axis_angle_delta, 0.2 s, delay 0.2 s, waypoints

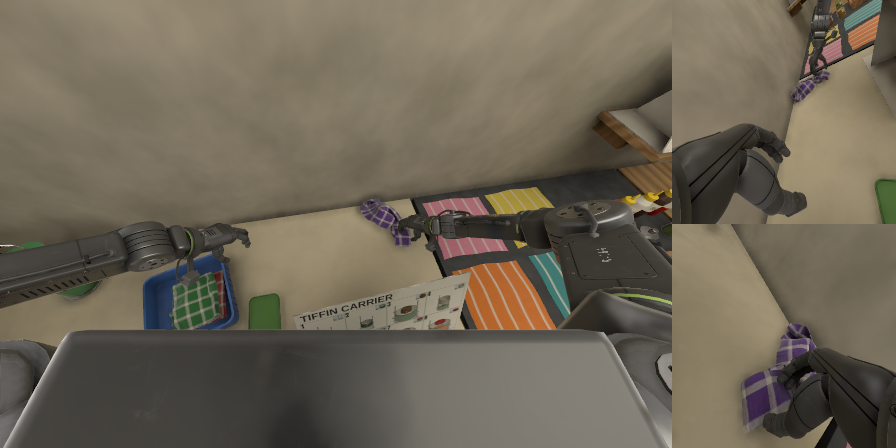R 498 -262 844, 0 0 -100, 73 68 1, 38, tips 13 14 104, 20 64 105, 5 65 105, -9 34 56, -18 33 50. L 348 258 1042, 0 0 -100, -77 64 0, 45, tips 12 -10 105, 20 -68 106, 5 -68 105, -8 -34 55, -18 -32 50. Base. Head 0 60. Camera 120 0 1576, 50 0 -87, 0 -100 0

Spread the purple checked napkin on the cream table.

right position: 0.0 0.0 -1.8; gripper: 3.8; thumb: 0.0 0.0 0.0; index: 0.0 -0.1 0.0; middle: 0.0 0.0 0.0; ring: 0.1 0.0 0.0; little: 0.0 0.0 -0.1
left position: 0.0 0.0 0.0; rotation: 0.75 -0.32 0.58 0.1; gripper: 4.5; thumb: 0.0 0.0 0.0; index: 0.0 0.0 0.0; middle: 0.0 0.0 0.0; ring: 0.0 0.0 -0.1; little: -0.1 0.0 -0.1
base: 0.0 0.0 0.0
head: 0.1 0.0
